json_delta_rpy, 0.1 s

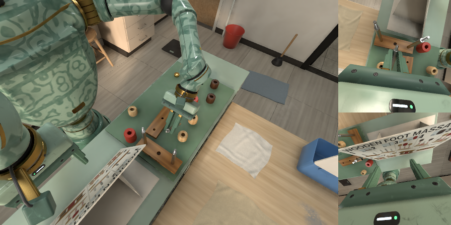R 476 -182 1191, 0 0 -100, 0 -100 0, 80. L 537 107 1024, 1 -56 -83, -100 -3 0, 13. Base. Camera 678 -137 1552, -29 47 -84, 82 58 4

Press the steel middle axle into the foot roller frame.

{"left": {"position": {"x": -0.6, "y": -5.5, "z": 5.2}, "rotation": {"roll": -6.4, "pitch": -0.3, "yaw": 0.0}, "grip": 0.00}}
